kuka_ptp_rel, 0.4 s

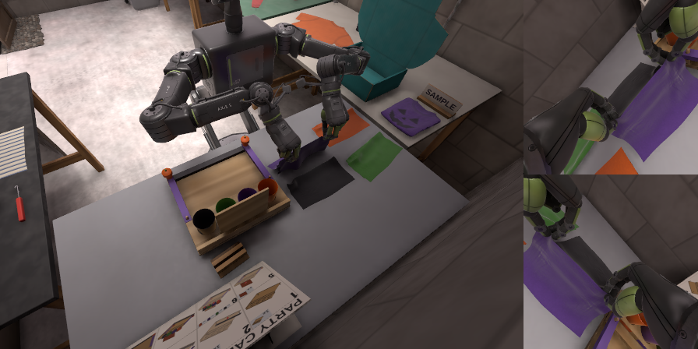R joints 96 37 -81 111 65 -80 59, 505 -76 109, 5 0 -100, 96 27 4, 0, tips 16 43 122, 24 58 125, 6 57 124, -10 43 56, -22 42 51. L joints 83 37 -65 112 60 -89 52, 501 98 109, 4 0 -100, -96 28 -4, 0, tips 16 -44 122, 23 -57 125, 6 -55 124, -10 -43 56, -22 -42 51. Torso joints 238. Base. Camera 874 -416 725, -47 30 -83, 53 85 1

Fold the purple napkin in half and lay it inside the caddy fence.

R: PTP_REL {A1 1.35, A2 -1.96, A3 0.81, A4 -6.23, A5 1.29, A6 0.93, A7 -4.33}
R: GRIP(0.2)
R: SET_thumb({thumb_x 0.0, thumb_y 1.3, thumb_z -0.7})
R: SET_index({index_x 0.0, index_y -1.3, index_z -0.3})
R: SET_middle({middle_x 0.3, middle_y -1.0, middle_z -0.3})
L: PTP_REL {A1 2.16, A2 -2.29, A3 0.59, A4 -6.73, A5 0.53, A6 0.83, A7 -4.26}
